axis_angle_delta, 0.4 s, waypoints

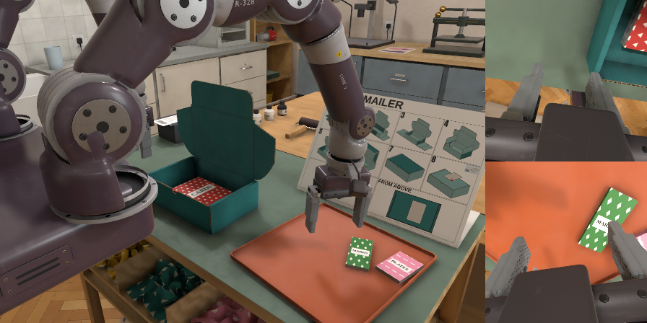R 477 -299 85, 0 7 -100, 81 -58 -4, 94. L 386 245 130, -1 0 -100, -1 -100 0, 52. Base. Camera -140 -610 524, 67 61 -41, 67 -74 -2

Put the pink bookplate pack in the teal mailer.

right position: 4.7 -12.6 -3.7; rotation: -0.18 -0.05 0.98 23.3
left position: 0.0 0.0 0.0; gripper: 5.2
base: 0.0 0.0 0.0
